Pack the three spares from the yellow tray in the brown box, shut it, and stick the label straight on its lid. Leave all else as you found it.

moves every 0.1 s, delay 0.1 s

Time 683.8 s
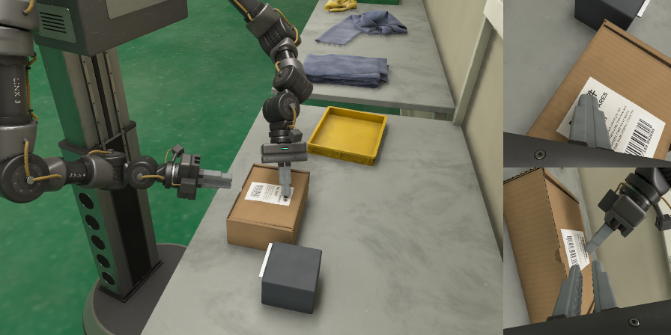C535 R484659464598517506517402495019e381621417 L520668461506582442400501490000e518601565

R484478455500500500537
R485480460500500500500
R487482465 L499502500
R490487474 L496497501e503496499
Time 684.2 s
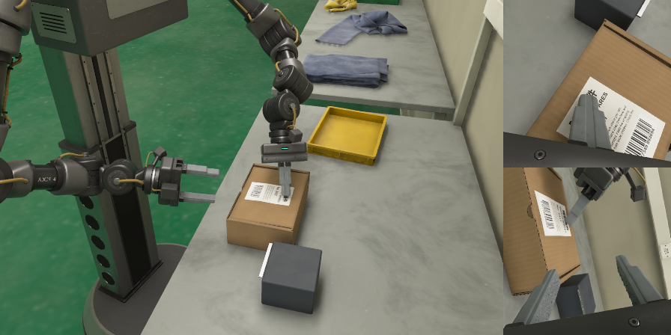C535 R478650447598517506517402496070e374611400 L520668461506582443400501490000e518601565

R494490480 L491492502
R497494489 L481491505
L472496508
L476504507
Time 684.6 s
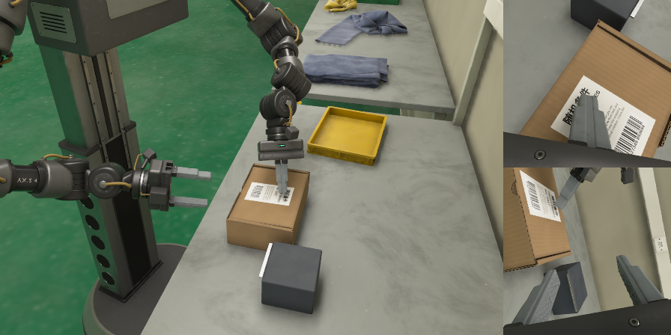C535 R475646438598517506517402496070e371605394 L517665462506582443400501490000e519601565

L488508504
L497509501
L500507500
L500505500
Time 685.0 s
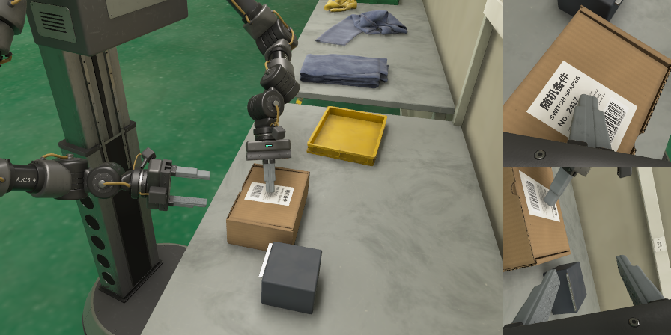C535 R475646438598516506517401496070e371605394 L510668464506582443400501490000e516604567

hold
hold
hold
hold
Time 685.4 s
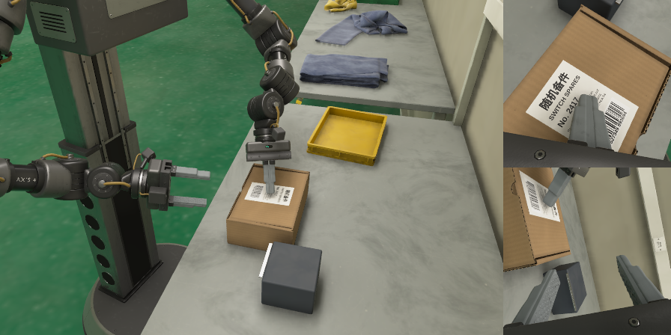C535 R474646438598516506516401496070e371605394 L510668464506582442400501490000e516604567

hold
hold
L499502500
L496497501
L491492503
